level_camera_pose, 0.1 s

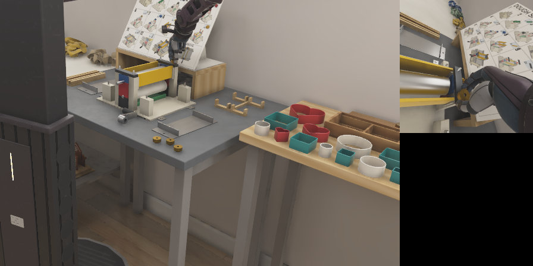R -60 442 1646, 0 100 0, -30 0 95, 24, tips 13 21 104, 19 57 105, 5 57 105, -8 33 56, -18 32 50. Base. Camera 1415, 3 40 91, 100 -8 0
R485610662500600500470500595024t500500500i500500500m500500500r500500500l500500500 B500500500

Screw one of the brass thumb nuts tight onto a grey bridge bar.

R485611662500600500470500595024i501500500r500501499l501500499
